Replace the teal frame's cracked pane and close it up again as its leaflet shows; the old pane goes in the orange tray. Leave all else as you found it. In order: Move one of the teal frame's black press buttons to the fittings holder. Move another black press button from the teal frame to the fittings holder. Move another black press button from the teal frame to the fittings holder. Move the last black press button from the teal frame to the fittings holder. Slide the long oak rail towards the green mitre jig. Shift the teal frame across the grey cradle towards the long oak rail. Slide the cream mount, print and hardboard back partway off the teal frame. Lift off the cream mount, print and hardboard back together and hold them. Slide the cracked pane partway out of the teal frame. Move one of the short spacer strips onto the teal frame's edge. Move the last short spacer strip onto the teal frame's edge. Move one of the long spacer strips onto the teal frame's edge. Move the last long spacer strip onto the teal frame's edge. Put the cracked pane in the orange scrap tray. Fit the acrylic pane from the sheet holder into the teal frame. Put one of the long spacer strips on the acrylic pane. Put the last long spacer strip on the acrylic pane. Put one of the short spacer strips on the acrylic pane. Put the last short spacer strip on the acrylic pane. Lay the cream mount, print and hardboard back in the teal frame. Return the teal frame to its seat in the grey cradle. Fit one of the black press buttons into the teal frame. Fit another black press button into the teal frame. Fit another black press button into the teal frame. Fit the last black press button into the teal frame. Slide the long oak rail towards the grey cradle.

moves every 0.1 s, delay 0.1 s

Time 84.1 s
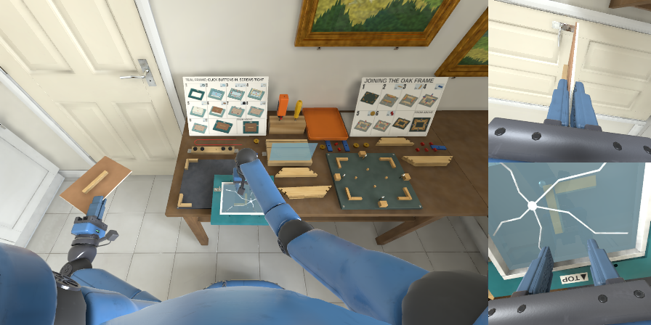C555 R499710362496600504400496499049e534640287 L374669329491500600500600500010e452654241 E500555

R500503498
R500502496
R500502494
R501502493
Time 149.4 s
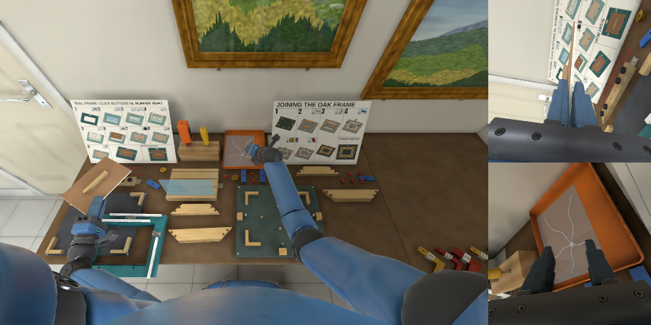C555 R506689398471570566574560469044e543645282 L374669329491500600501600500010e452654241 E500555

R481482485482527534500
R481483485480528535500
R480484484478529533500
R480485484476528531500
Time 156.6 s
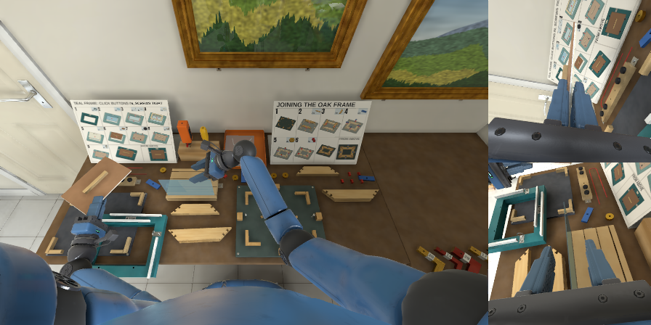C555 R452667352418557499498499600044e535644281 L374669329491500600501600500010e452654241 E500555

R498517495
R499516497
R500516499500501500500
R500515500
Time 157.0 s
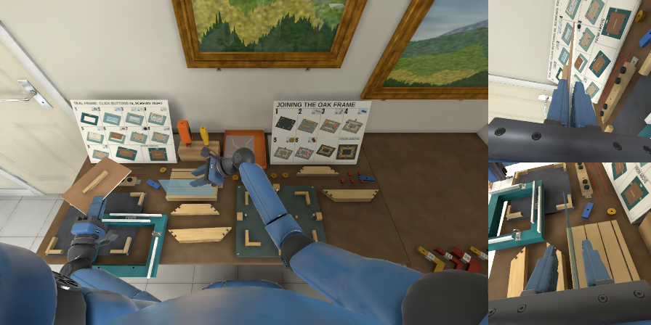C555 R451674350418558500499498600025e536645279 L374669329491500600501600500010e452654241 E500555

R500509500
hold
hold
hold
hold
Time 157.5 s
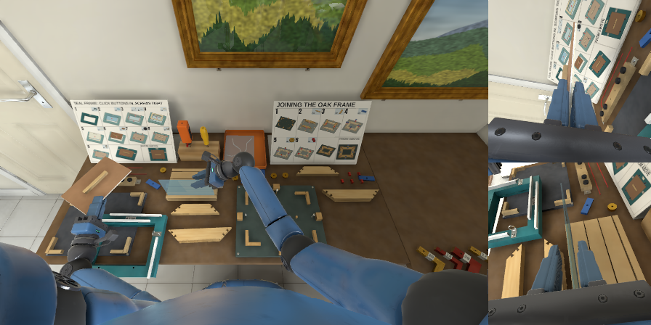C555 R451678350418558501500498600025e536645278 L374669329491500600501600500010e452654241 E500555

hold
hold
hold
hold
hold
R500500499500500500475
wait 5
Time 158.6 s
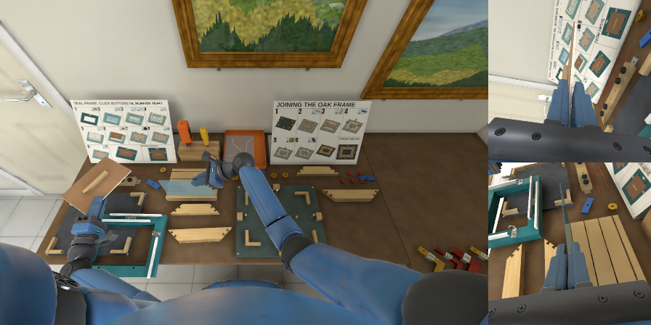C555 R451678350418558501500498600006e536645278 L374669329491500600501600500010e452654241 E500555

hold
R500495500
R500487500
R500481500
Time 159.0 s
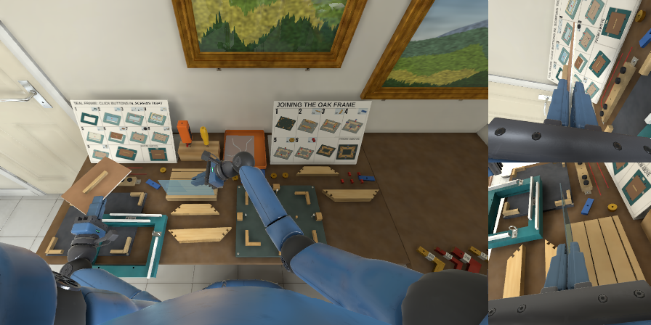C555 R451676350418558501500499600005e536645278 L374669329491500600501600500010e452654241 E500555

R501477500501500501500
R508479498506499502500
R518485496512498504500
R530495494520497506500
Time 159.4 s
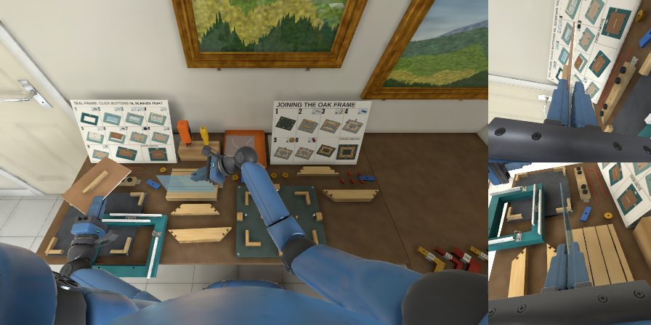C555 R454668349417556504499492600005e537646277 L374669329491500600501600500010e452654240 E500555

R541506492527496508500
R545513491531496509500
R546514491532496509500
R545514490531496508500
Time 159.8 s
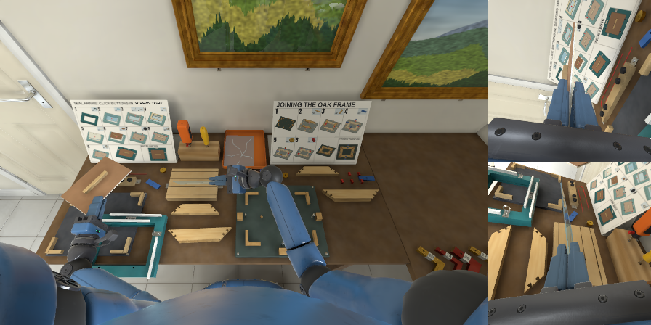C555 R471671346411540520497452587005e547652261 L374669329491500600501600500010e452654241 E500555

R544514490530496508500
R539512491527496507500
R531509492522497506500
R519506495514498504500
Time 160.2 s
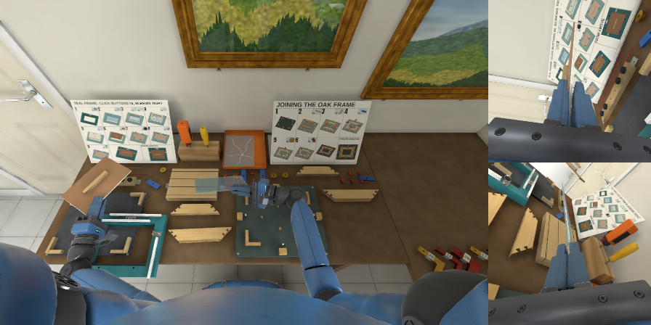C555 R492676342405517528502417556005e554654247 L374669329491500600501600500010e452654241 E500555

R507503498
hold
hold
R500499500
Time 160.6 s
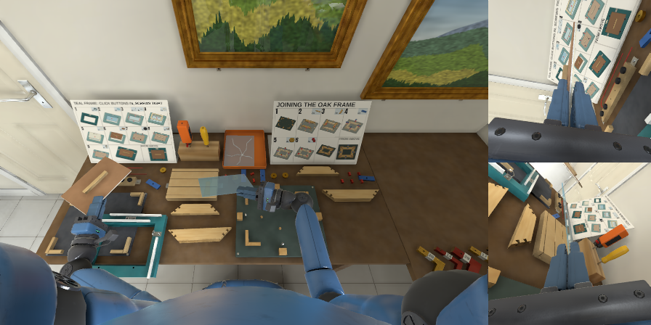C555 R493677341405515528502415552005e554654246 L374669329491500600501600500010e452654241 E500555

hold
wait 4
R500497500 L500497500
R500492500e500493500 L500492500e500493500
R500490499e500489500 L500489499e500489500
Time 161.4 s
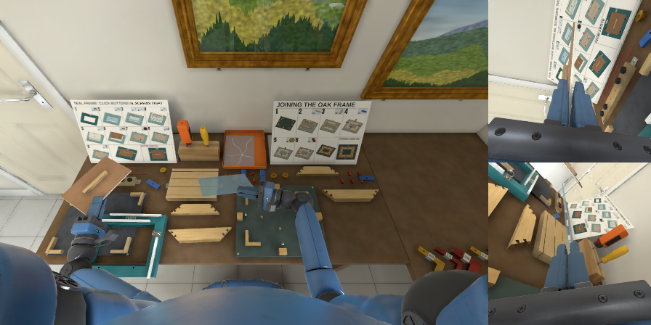C555 R493677341405515528502415552005e554653246 L374669329491500600501600500010e452653241 E500555

R500494499e500492500 L500493499e500492500
hold
R500499500 L500499500
hold
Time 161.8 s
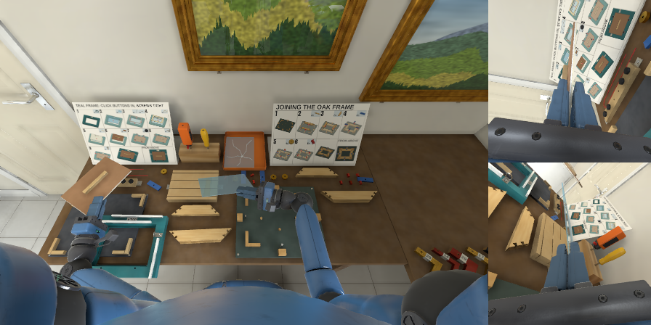C555 R493677341405515528502415552005e554654247 L374669329491500600501600500010e452654241 E500555

hold
hold
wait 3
B500501500
B498503500
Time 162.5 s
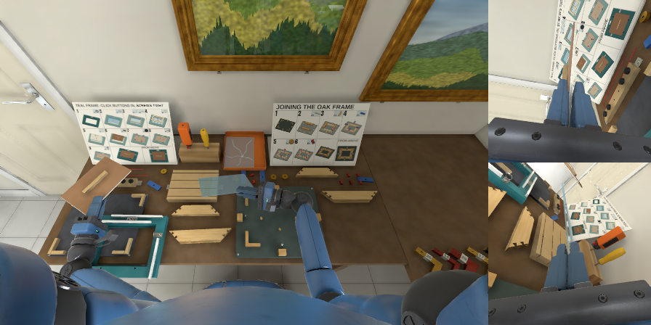C555 R493677341405515528502415552005e554654246 L374669329491500600501600500010e452654241 E500555

L500499500 B496507500
B495512500
R499499499501500500500 B494517500
B491520500
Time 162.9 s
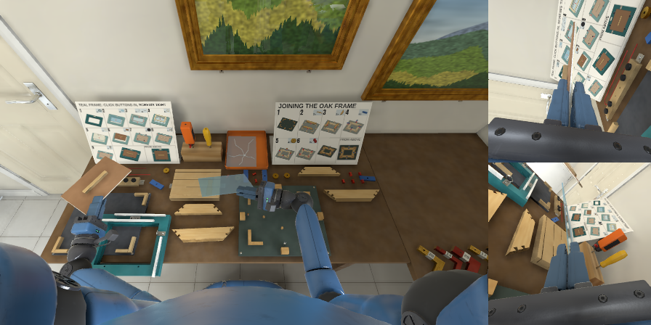C555 R493677341405514528502415552005e553654246 L373669329491500600500600500010e451654241 E500555

B489524500
B488528500
B487531500
B486533500
